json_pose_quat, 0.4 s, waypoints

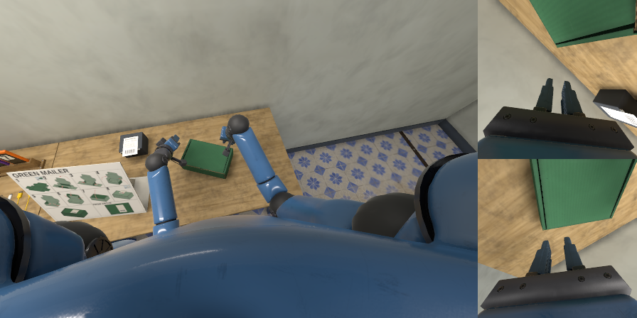R 535 9 176, 31 19 -93, 16 96 25, 28. L 569 270 169, 82 -4 -57, -32 80 -51, 20. Base. Camera 90 -3 879, 44 -4 -90, -8 -100 0
{"right": {"position": [0.535, 0.009, 0.176], "rotation": [0.148, 0.099, 0.978, 0.111], "gripper": 0.028}, "left": {"position": [0.569, 0.270, 0.169], "rotation": [0.436, -0.271, 0.843, -0.161], "gripper": 0.020}, "base": [0.000, 0.000, 0.000]}

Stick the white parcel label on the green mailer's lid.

{"right": {"position": [0.530, 0.044, 0.169], "rotation": [0.155, 0.148, 0.974, 0.077]}, "left": {"position": [0.554, 0.330, 0.149], "rotation": [0.539, -0.471, 0.645, -0.268], "gripper": 0.034}}
